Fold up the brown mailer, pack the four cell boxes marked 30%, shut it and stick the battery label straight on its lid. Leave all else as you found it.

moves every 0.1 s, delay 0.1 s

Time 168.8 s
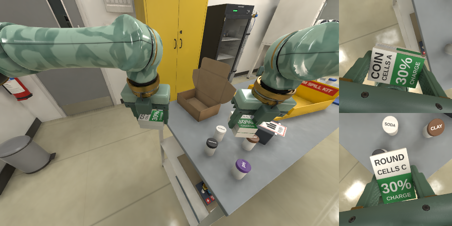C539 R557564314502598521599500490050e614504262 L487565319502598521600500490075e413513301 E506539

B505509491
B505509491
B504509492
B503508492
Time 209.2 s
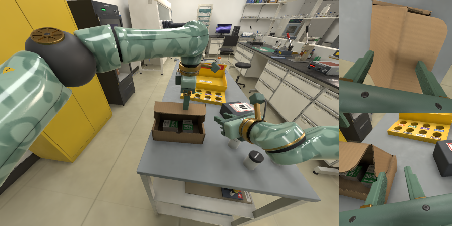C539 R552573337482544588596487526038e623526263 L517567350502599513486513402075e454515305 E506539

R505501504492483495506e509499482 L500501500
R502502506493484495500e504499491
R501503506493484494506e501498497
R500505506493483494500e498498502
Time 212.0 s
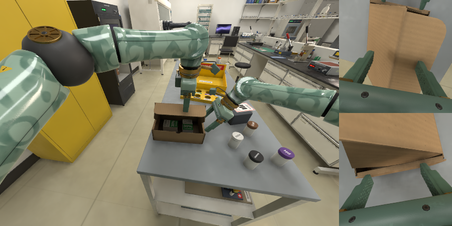C539 R544595350449586506510499600084e605537285 L516569347502599514489514402075e453514305 E506539

L498519490501499500497
L499518496504500500500
L499516500507500499496
L499514503508500499500
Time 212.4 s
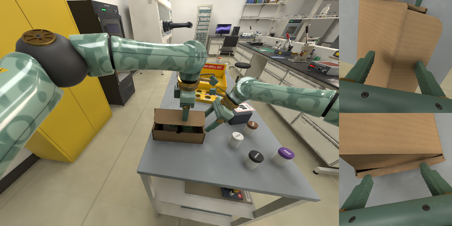C539 R544595350448586506510499600084e605537285 L516577344502598518490518402068e449515306 E506539

L500511507509500500496
L500510508510500500500e499497499
L500510508509500499500
L500510507507500499500
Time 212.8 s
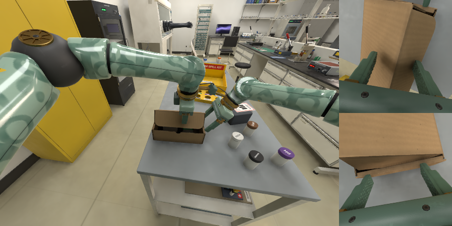C539 R544595350449586506510499600084e605537285 L516581345503595531491531405064e447515307 E506539

R500510499 L500511506506500500500
L500511504505500500500
L499511502
L499511501503500500500
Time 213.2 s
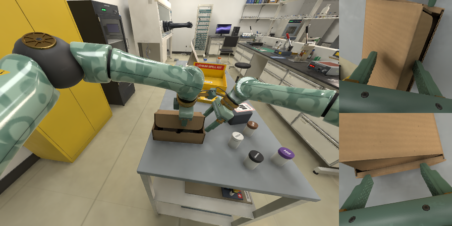C539 R544595350448585506510499600084e605537285 L516585346504593538491538408064e446516307 E506539

L499511501
L499512501495500501500
L500513501488500502504
L500510500487500502500
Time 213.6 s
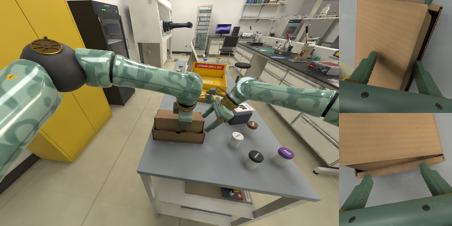C539 R544595350448585506510499600084e605537285 L516590345504594533491533406067e446518308 E506539

L500505499489500501500
L500506499490500501500
L499506497490500501505
L499507493486501501500
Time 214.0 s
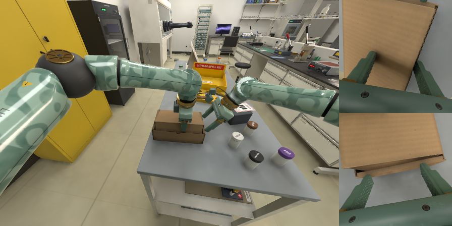C539 R544595350448585506510499600084e605537285 L516592344502598518490518402073e448523309 E506539

L499509489483501502500
L500509491487500501500
L500508495
L500507498498500500500
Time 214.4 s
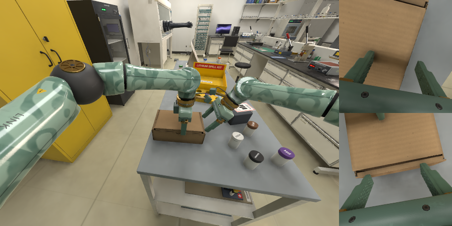C539 R544595350448585506510499600084e605537285 L515595341500600500490500401074e451527309 E506539

L500506500499500500503
L500505501
L500505501
L500504501
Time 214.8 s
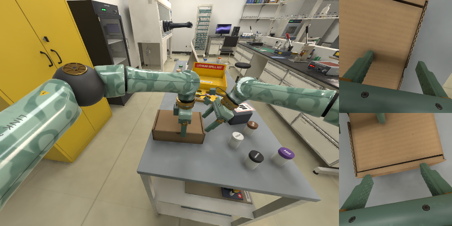C539 R544595350448585506510499600084e605537285 L515597340500600500490500401076e451529310 E506539

hold
R501510499
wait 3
R511490499500498498500 L500490501
R520472499502496498497 L499478501498500500497
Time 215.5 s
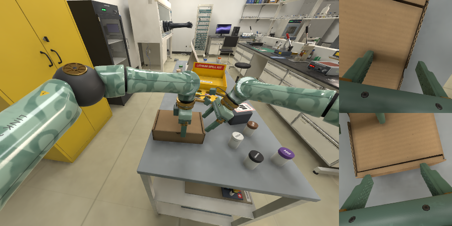C539 R544595350448585506510499600084e605537285 L515598340500600500490500401076e451529310 E506539

R522467500506493500500 L496474500
R520478499510488500497 L492480498500500498497
R519489501511486501500 L487486500500500497500e482489499
R517496502511486501497 L482489501499500496497
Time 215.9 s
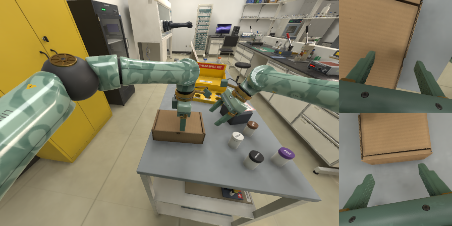C539 R553584350448585507498490599079e610534280 L513588340502600499490499400070e448524309 E506539

R515498501511486501500 L478490501499500495500
R514497500511485501497 L474491501499500494497
R514498500511485502500 L472492501499500493500
R514499501511486502497 L472493501499500493497
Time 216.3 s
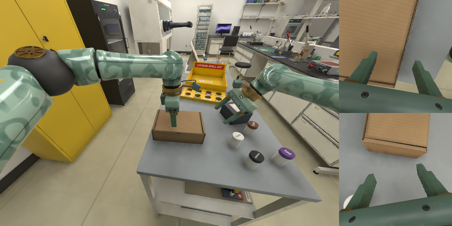C539 R560583350445583510476473593073e614537277 L504584341509600498490499401064e435521308 E506539

R515499501511486501500 L472493501499500493500
R515499500511486501497 L473492501499500493497
R514499500511486501500e504504496 L472493501500500494500
R514499501511486501497 L472493501500500494497
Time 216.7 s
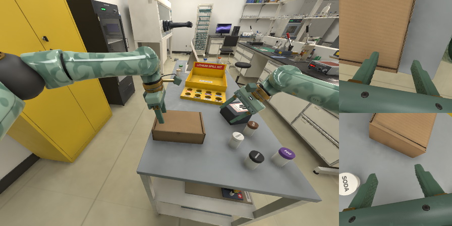C539 R566582350441580511458457580067e617541274 L492580341520598497490499400058e418523306 E506539

R514498501511486502500 L472492501499500493500
R515498500511485502497 L472492501499500493497e472504488
R514498500511485501500e500510500 L472492502499500494500e474503487
R514498500511486501497e499511501 L472492501499500494497e475505487
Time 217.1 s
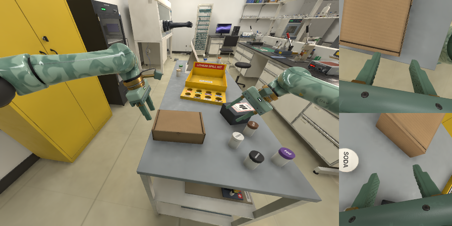C539 R573582351437576511443444560061e618543273 L479577342530595497490500400052e404525300 E506539

R514500500510486501500e498510502 L472493501499500493500e477507485
R514498500511486502497e497511503 L472492501499500493497
R514499500511486502500e496511503 L472492502500500494500
R515499500511486501497e494510505 L472492502500500494497
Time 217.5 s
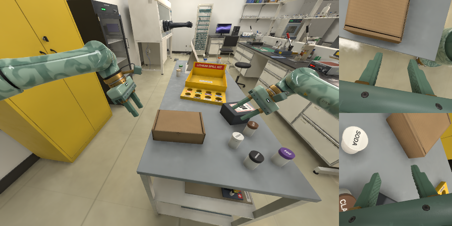C539 R579581351433573510433434536055e617548274 L467574343540591496490499400046e393528294 E506539

R515498500511486501500e492510507 L473492501499500493500
R513498500510487501497e491509507 L474492501499501494497
R508499500506492501500 L484495500500501496500
R503500499502497500497 L495498500500500499497
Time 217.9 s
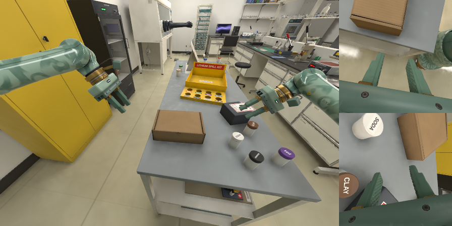C539 R586581351430571507430429510049e614552277 L455570344549587495490500401040e386530288 E506539

R500500499
R500500499500500500497 L501500499500500500497
hold
R499500500500500500497 L500500499500500500497
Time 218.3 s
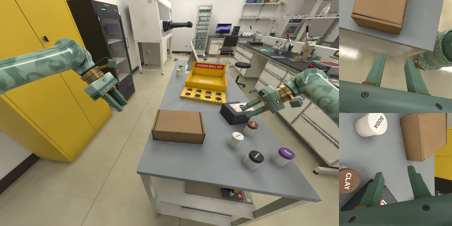C539 R587581351429570506430429506043e613553277 L453570344550586495490500401034e385531287 E506539

hold
R500499499500501500497 L500499500500500500497
hold
R500499499500500500497 L500499499500500500497
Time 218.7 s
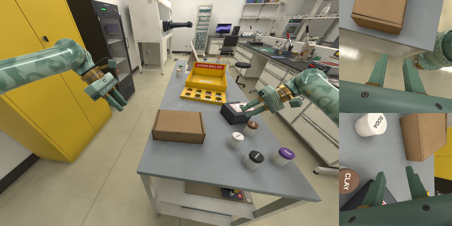C539 R587581351429570507430429506037e613553277 L453570344550586495490500401028e385531287 E506539

L500500499
R500500500500500500496 L500500499500500500497
B500497501
B500490505
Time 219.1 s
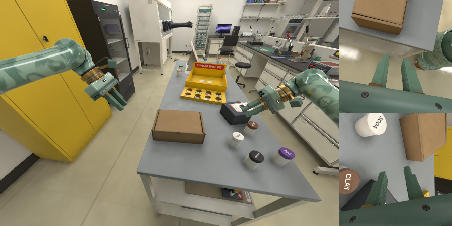C539 R587581351429570507430429507030e613553277 L453570344550586495490500401022e385531287 E506539

B501481511
B501472516
B502463520
B502456524
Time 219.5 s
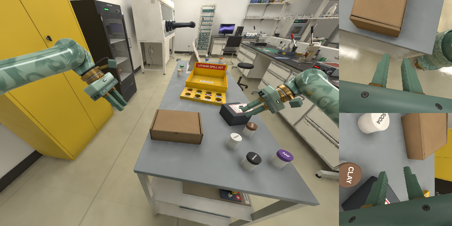C539 R587581351430571507430429507030e614553277 L454570344550586495490500401022e385531287 E506539

B502450527
B503445530
B504441533
B504439533
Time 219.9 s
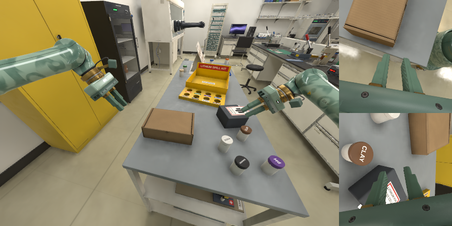C539 R587581351430571507430429507030e614553277 L454570344550586495490500401022e385531288 E506539

B503438533
B503439533
R500499499 B503443532
B503446530
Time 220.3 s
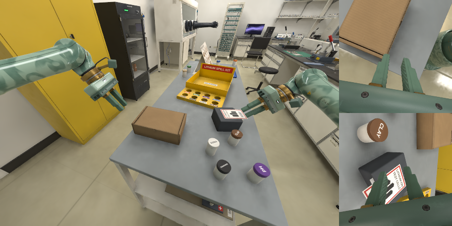C539 R587581351429570507430429507030e613553277 L453570344550586495490500401022e384531288 E506539

B503452526
B502459523
B501466519
B501474514
